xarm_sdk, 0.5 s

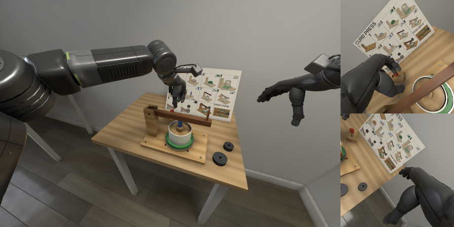R 507 -344 229, 0 0 -100, 99 12 0, 96, tips 15 -22 118, 21 115 119, 4 115 120, -13 116 117, -28 113 96. L 612 -16 195, 0 0 -100, -91 42 0, 37, tips 15 -21 125, 24 -73 126, 6 -73 125, -10 -40 64, -22 -40 58. Base. Head 2 26. Camera 175 1 451, 81 3 -59, 4 -100 -1
right.set_servo_cartesian([507.5, -343.6, 229.4, -179.9, -0.1, 97.0])
right.set_gripper_position(850)
right.move_thumb(15.0, -21.6, 118.0)
right.move_index(21.2, 115.0, 119.1)
right.move_middle(3.7, 115.5, 120.1)
right.move_ring(-12.9, 115.7, 116.9)
right.move_little(-28.5, 112.5, 96.4)
left.set_servo_cartesian([612.0, -16.4, 195.0, -179.9, 0.2, -114.7])
left.set_gripper_position(330)
left.move_thumb(14.7, -20.7, 124.6)
left.move_index(24.1, -72.8, 125.8)
left.move_middle(6.5, -73.1, 125.5)
left.move_ring(-10.1, -40.3, 64.3)
left.move_little(-21.8, -39.6, 57.7)
base.move(0.0, 0.0, 0.0)
head.move(2.1, 25.9)

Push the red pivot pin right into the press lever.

right.set_servo_cartesian([507.4, -343.6, 229.4, -179.9, 0.0, 97.0])
right.move_thumb(15.5, -21.7, 117.9)
right.move_index(21.1, 114.9, 119.1)
right.move_middle(3.8, 115.5, 120.0)
right.move_ring(-12.8, 115.9, 116.8)
right.move_little(-28.5, 112.7, 96.3)
left.set_servo_cartesian([703.3, 8.2, 126.3, -180.0, -0.1, -128.3])
left.set_gripper_position(329)
left.move_thumb(14.8, -20.3, 124.7)
left.move_index(24.2, -72.9, 125.8)
left.move_middle(6.5, -73.3, 125.5)
left.move_ring(-10.1, -40.3, 66.1)
left.move_little(-21.8, -39.5, 59.2)
